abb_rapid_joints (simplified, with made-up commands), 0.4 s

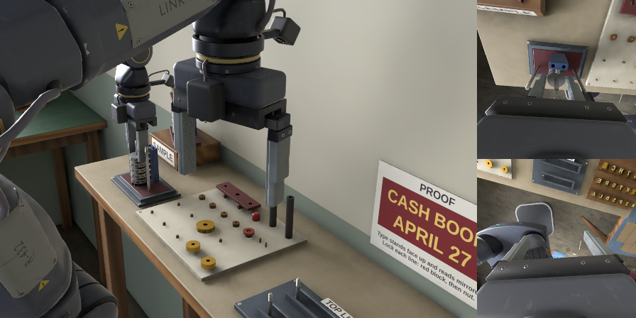R joints -5 -24 1 103 -20 102 3, 232 -306 300, 0 0 -100, 0 -100 0, 110. L joints -4 40 0 76 -22 68 -6, 557 210 80, -1 0 -100, -32 -95 0, 41. Torso joints 490. Camera -198 -657 567, 72 56 -41, 62 -79 0
T_ROB_R: MoveAbsJ [-5.2,-23.6,1.3,103.3,-19.8,101.9,2.6], v10, fine, tool0;
T_ROB_R: g_MoveTo 110.0;
T_ROB_L: MoveAbsJ [-4.2,39.6,0.1,75.7,-21.7,68.0,-5.6], v10, fine, tool0;
T_ROB_L: g_MoveTo 41.2;
Set_torso [489.5];

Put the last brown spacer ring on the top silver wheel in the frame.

T_ROB_L: MoveAbsJ [-5.0,38.2,0.6,73.9,-21.5,71.5,-6.8], v60, fine, tool0;
